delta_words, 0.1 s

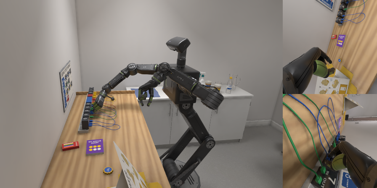R -379 728 1520, -70 69 -20, 31 4 -95, 0, tips 17 36 124, 16 59 126, 7 45 63, -10 43 56, -22 42 50. L 35 446 1041, -3 90 -44, 96 -9 -26, 8, tips 16 -30 125, 15 -62 126, 6 -43 74, -10 -40 66, -21 -39 59. Base. Camera 781, 1 35 94, 100 -3 0

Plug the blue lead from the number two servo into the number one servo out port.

R right 3 down 1 away 2 tipaway 2 ccw 1 tipleft 1 close 1t500524490i506472488m499500500r500500500l501499501 L left 2 down 1 tipaway 0 open 1t500500500i501500500m500500499r500500500l500500500 B500500500
